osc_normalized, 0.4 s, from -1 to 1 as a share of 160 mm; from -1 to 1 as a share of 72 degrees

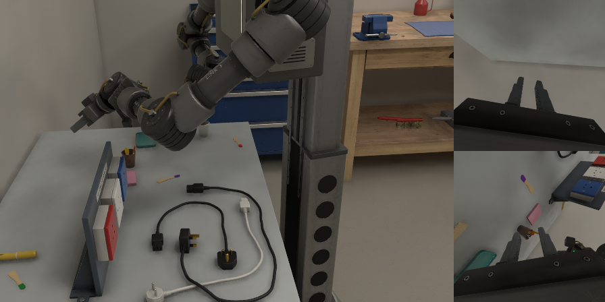R 297 -192 109, 68 42 -60, 17 71 68, 36. L 559 -203 153, 66 -41 -63, 54 84 1, 24. Base. Camera 501 1205 753, -24 -85 -46, -96 28 -2

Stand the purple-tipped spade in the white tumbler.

[0.161, 0.287, -0.030, 0.347, 0.223, -0.410, 0.34, 0.000, 0.000, 0.000, 0.000, 0.000, 0.000, 0.56, 0.000, 0.000, 0.000]
